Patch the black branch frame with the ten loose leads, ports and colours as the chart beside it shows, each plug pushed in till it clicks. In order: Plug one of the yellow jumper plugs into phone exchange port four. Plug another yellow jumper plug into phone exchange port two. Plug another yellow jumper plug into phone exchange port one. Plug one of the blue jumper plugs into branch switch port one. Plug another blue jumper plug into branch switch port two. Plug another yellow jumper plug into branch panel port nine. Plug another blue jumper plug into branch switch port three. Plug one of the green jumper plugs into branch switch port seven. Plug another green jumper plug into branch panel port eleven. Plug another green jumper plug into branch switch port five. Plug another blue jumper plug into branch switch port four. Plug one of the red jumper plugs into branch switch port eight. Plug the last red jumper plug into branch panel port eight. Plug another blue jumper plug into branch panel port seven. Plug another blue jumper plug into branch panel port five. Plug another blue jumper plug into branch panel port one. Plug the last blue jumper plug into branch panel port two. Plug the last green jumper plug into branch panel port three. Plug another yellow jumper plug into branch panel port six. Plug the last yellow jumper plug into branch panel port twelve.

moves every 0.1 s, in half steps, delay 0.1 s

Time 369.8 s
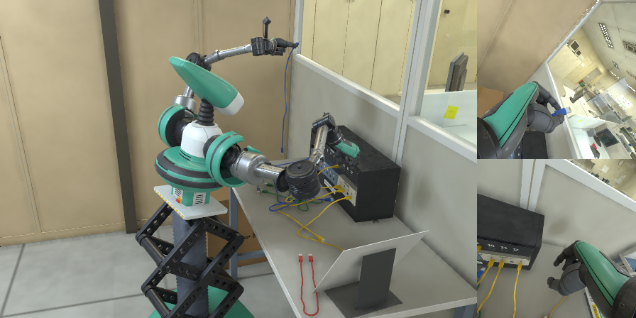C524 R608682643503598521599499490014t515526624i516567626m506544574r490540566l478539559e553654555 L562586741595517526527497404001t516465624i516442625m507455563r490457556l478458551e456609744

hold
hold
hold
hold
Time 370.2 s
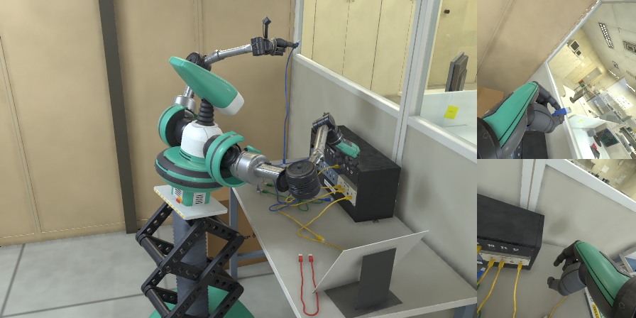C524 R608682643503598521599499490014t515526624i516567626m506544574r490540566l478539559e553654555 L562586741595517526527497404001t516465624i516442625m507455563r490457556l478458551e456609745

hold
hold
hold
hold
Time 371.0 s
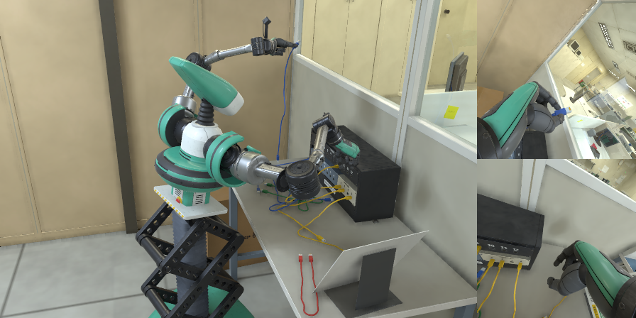C524 R608682643503598521599499490014t515526624i516567626m506544574r490540566l478539559e553654555 L562586741595517526527497404001t516465624i516442625m507455563r490457556l478458550e456609744

hold
hold
hold
hold
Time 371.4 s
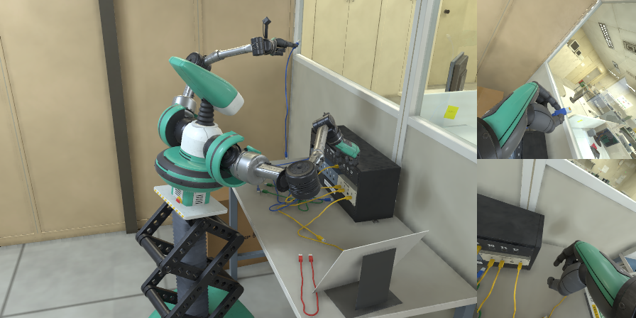C524 R608682643503598521599499490014t515526624i516567626m506544574r490540566l478539559e553654555 L562586741595517526527497404001t516465624i516442625m507455563r490457556l478458550e456609744

hold
hold
hold
hold
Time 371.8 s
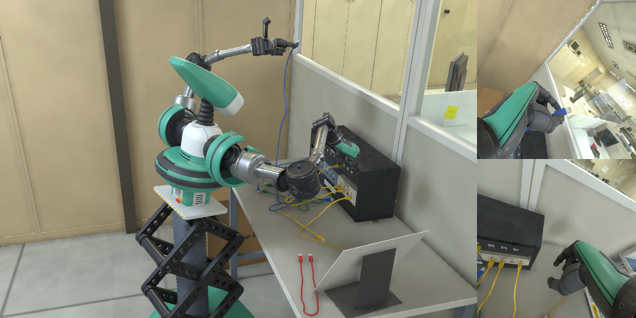C524 R608682643503598521599499490014t515526624i516567626m506544574r490540566l478539559e553654555 L562586741595517526527497404001t516465624i516442625m507455563r490457556l478458551e456609744

hold
hold
hold
hold
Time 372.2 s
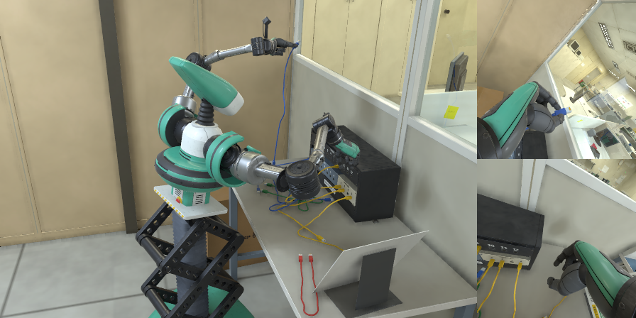C524 R608682643503598521599499490014t515526624i516567626m506544574r490540566l478539559e553654555 L562586741595517526527497404001t516465624i516442625m507455563r490457556l478458551e456609744

hold
hold
hold
hold
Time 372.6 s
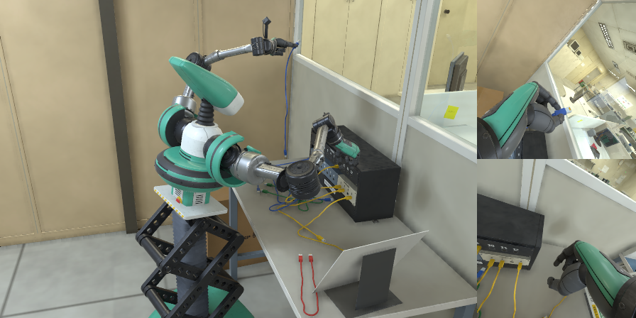C524 R608682643503598521599499490014t515526624i516567626m506544574r490540566l478539559e553654555 L562586741595517526527497404001t516465624i516442625m507455563r490457556l478458550e456609744

hold
hold
hold
hold
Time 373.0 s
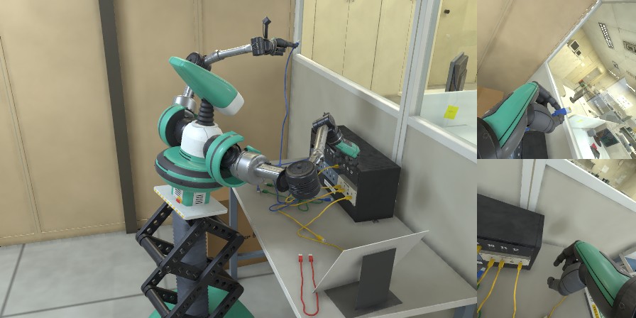C524 R608682643503598521599499490014t515526624i516567626m506544574r490540566l478539559e553654555 L562586741595517526527497404001t516465624i516442625m507455563r490457556l478458550e456609745

hold
hold
hold
hold
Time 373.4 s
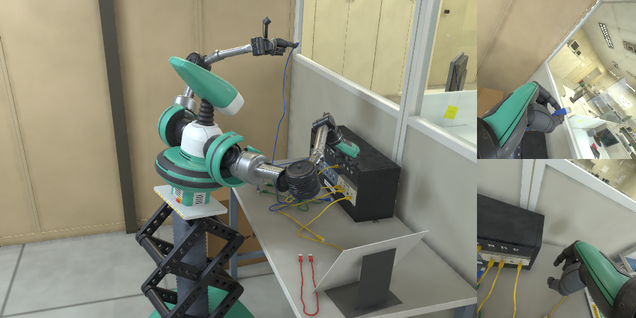C524 R608682643503598521599499490014t515526624i516567626m506544574r490540566l478539559e553654555 L562586741595517526527497404001t516465624i516442625m507455563r490457556l478458551e456609744

hold
hold
hold
hold
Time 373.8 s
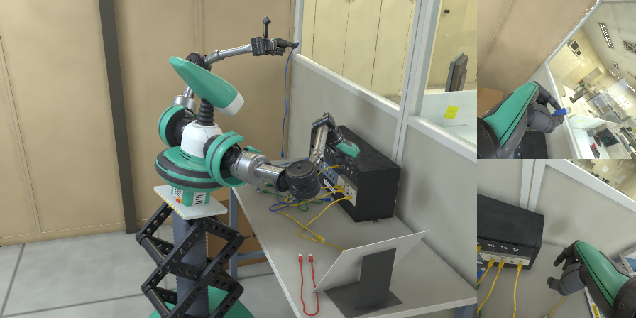C524 R608682643503598521599499490014t515526624i516567626m506544574r490540566l478539559e553654555 L562586741595517526527497404001t516465624i516442625m507455563r490457556l478458550e456609744

hold
hold
hold
Lt503477490
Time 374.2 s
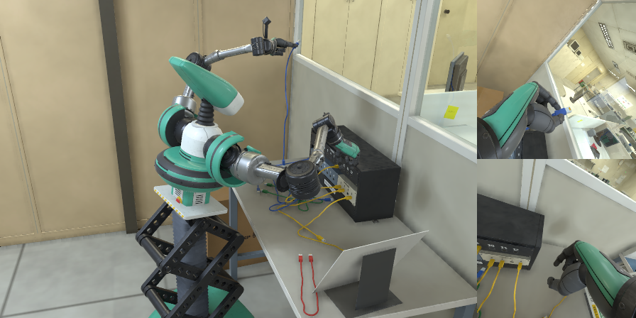C524 R608682643503598521599499490014t515526624i516567626m506544574r490540566l478539559e553654555 L562586741595517526527497404001t516465624i516442625m507455563r490457556l478458551e456609745

hold
hold
hold
hold
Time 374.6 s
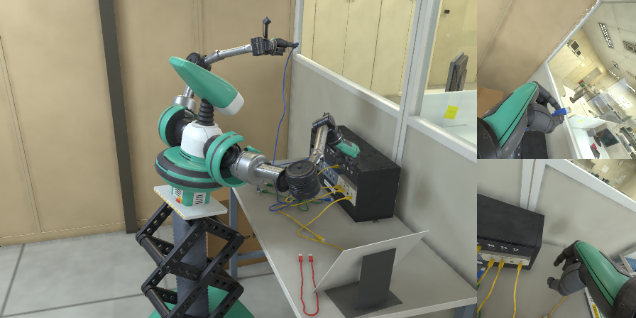C524 R608682643503598521599499490014t515526624i516567626m506544574r490540566l478539559e553654555 L562586741595517526527497404001t516464624i516442625m507455563r490457556l478458551e456609744

hold
hold
hold
hold
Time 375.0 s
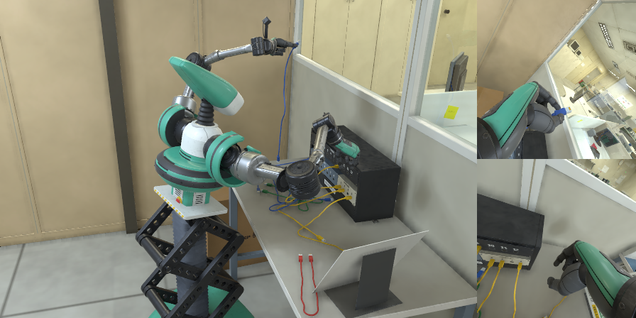C524 R608682643503598521599499490014t515526624i516567626m506544574r490540566l478539559e553654555 L562586741595517526527497404001t516464624i516442625m507455563r490457556l478458550e456609744

hold
hold
hold
hold
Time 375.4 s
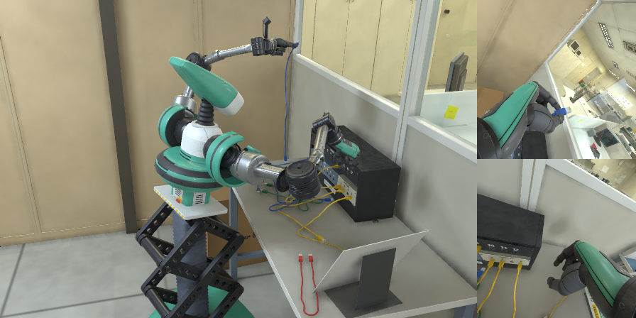C524 R608682643503598521599499490014t515526624i516567626m506544574r490540566l478539559e553654555 L562586741595517526527497404001t516464624i516442625m507455563r490457556l478458551e456609745

hold
hold
L496498502 B500501498
L493498503500498500500 B501503495
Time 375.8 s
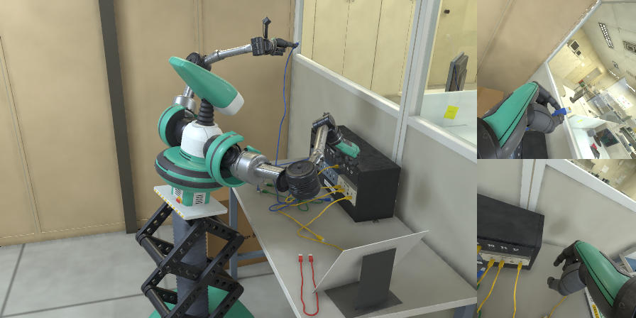C524 R608682642503598521599499490014t515526624i516567626m506544574r490540566l478539559e553654555 L562586741595517526527497404001t516464624i516442625m507455563r490457556l478458550e456609744

L489500505500496500500 B501505490
L485500507500494500500 B502506487
L482500509500492500500t502478491 B502507484
L480498508500492500500 B503509481
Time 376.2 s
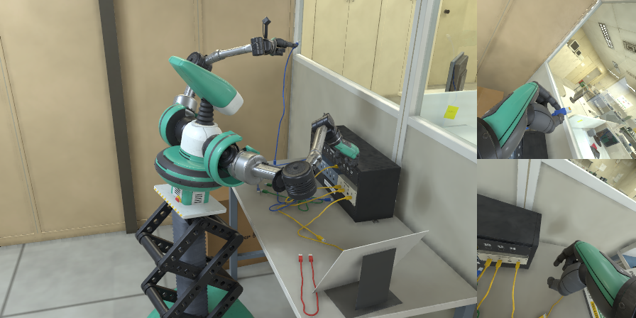C524 R607682640503598521599499487014t515526624i516567626m506544574r490540566l478539559e550654555 L561586741595517526527497404001t516464624i516442625m507455563r490457556l478458550e457609746

L480500509500492500500 B503510479
L478500510500492500500 B503510478
L477500512500490500500 B503510478
L479498509500490500500 B503511478
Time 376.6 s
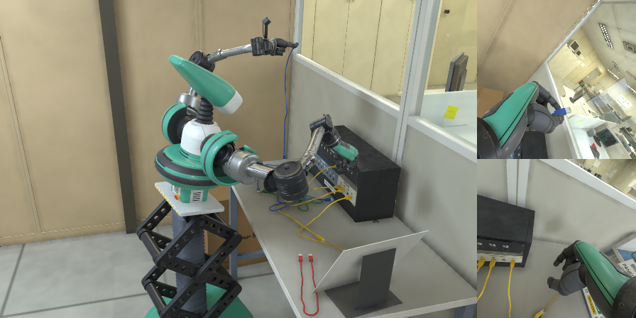C524 R605682635505598521598499481014t515526624i516567626m506544574r490540566l478539559e544654553 L561586741595517526527497404001t515464624i516442625m507455563r490457556l478458551e460609751

L480498507499492502500 B503510479
L482500508499492502500 B502509481
L483500507500494500500 B502508483
L487500503500494500500 B501506486
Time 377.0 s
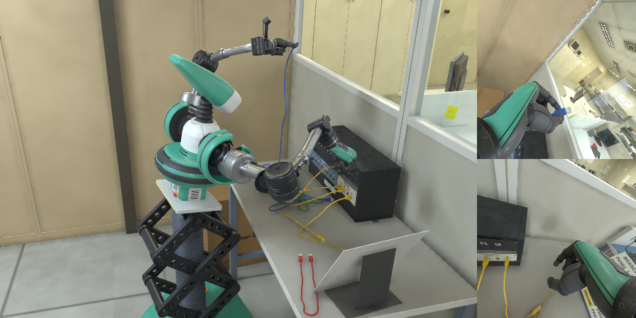C524 R603682631506598520597499475014t515526624i516567626m506544574r490540566l478539559e537654553 L562586741595517527527497404001t515464624i516442625m507455563r490457556l478458551e464608754

L489498504500496500500 B501504490
B501503495
hold
hold
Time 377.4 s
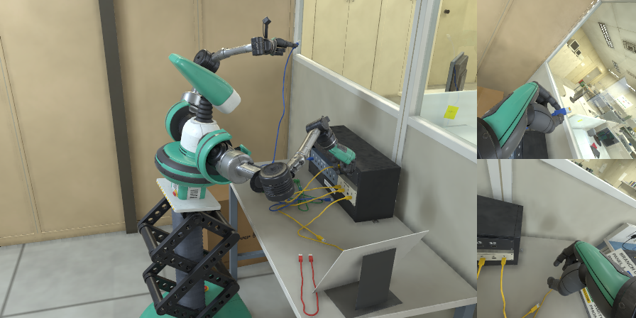C524 R602682629506598520596499473014t515526624i516567626m506544574r490540566l478539559e533654552 L562586741595517526527498404001t515464624i516442625m507455563r490457556l478458550e466608756

hold
hold
hold
hold
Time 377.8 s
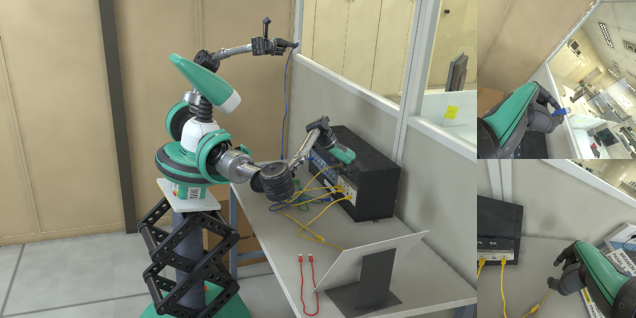C524 R602682629506598520596499473014t515526624i516567626m506544574r490540566l478539559e533654552 L562586741595517526527497404001t515464624i516442625m507455563r490457556l478458551e466608757

hold
hold
hold
hold
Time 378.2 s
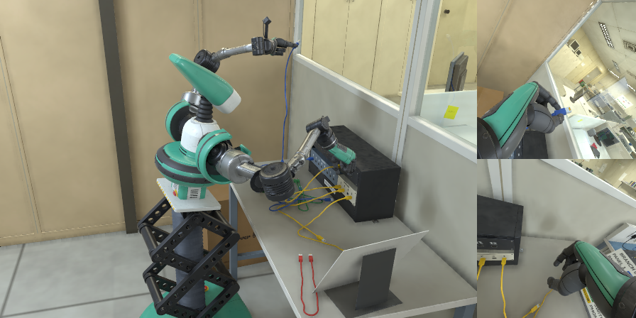C524 R602682629506598520596499473014t515526624i516567626m506544574r490540566l478539559e533654552 L562586741595517526527497404001t515464624i516442625m507455563r490457556l478458551e466608757

hold
hold
hold
hold
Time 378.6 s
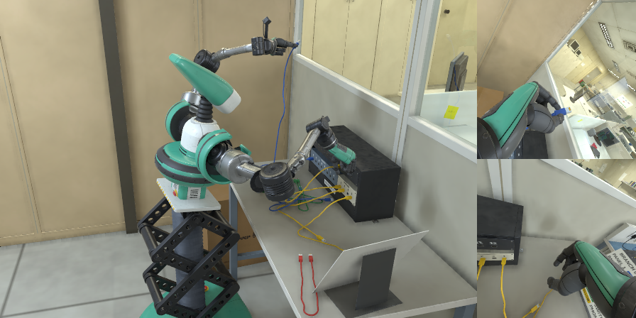C524 R602682629506598520596499473014t515526624i516567626m506544574r490540566l478539559e533654552 L562586741595517526527497404001t515464624i516442625m507455563r490457556l478458551e466608757

hold
hold
hold
hold
